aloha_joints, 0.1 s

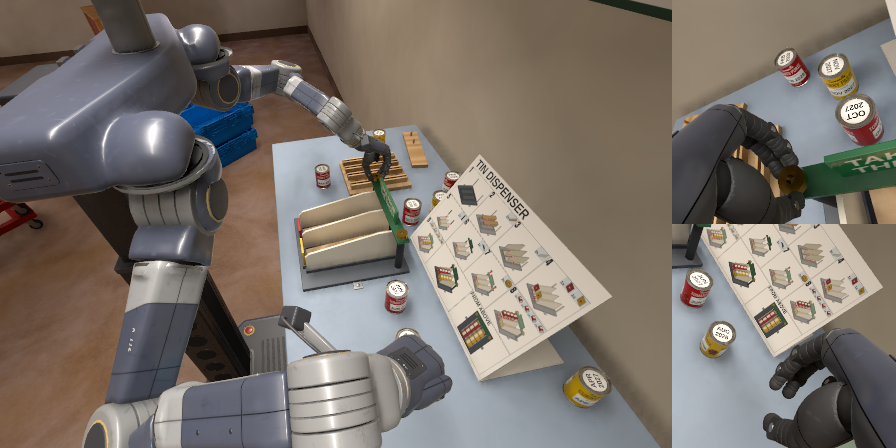R joints 104 58 -59 103 88 -96 -39, 334 -440 242, 0 0 -100, 86 50 0, 21, tips 15 29 124, 24 65 126, 7 65 126, -10 40 66, -22 39 60. L joints 50 72 -100 114 33 -83 88, 473 171 148, 2 -5 -100, -95 -31 -1, 19, tips 14 -28 124, 23 -63 125, 6 -60 125, -10 -43 56, -22 -42 51. Torso joints 671. Base. Camera 247 -597 720, 9 71 -69, 98 -17 -5
[0.876, 1.263, -1.745, 1.995, 0.569, -1.445, 1.534, 0.19, 0.014, -0.028, 0.124, 0.023, -0.063, 0.125, 0.006, -0.060, 0.125, -0.010, -0.043, 0.056, -0.022, -0.042, 0.051, 1.808, 1.020, -1.023, 1.806, 1.531, -1.682, -0.675, 0.22, 0.015, 0.029, 0.124, 0.024, 0.065, 0.126, 0.007, 0.065, 0.126, -0.010, 0.040, 0.066, -0.022, 0.039, 0.060, 0.671, 0.000, 0.000, 0.000]

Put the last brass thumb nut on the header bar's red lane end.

[0.873, 1.261, -1.745, 1.993, 0.568, -1.446, 1.537, 0.04, 0.015, -0.038, 0.121, 0.022, -0.056, 0.124, 0.006, -0.055, 0.123, -0.010, -0.043, 0.056, -0.021, -0.042, 0.051, 1.808, 1.020, -1.023, 1.805, 1.531, -1.682, -0.676, 0.22, 0.015, 0.029, 0.124, 0.024, 0.065, 0.126, 0.007, 0.065, 0.126, -0.010, 0.040, 0.065, -0.021, 0.039, 0.059, 0.671, 0.000, 0.000, 0.000]
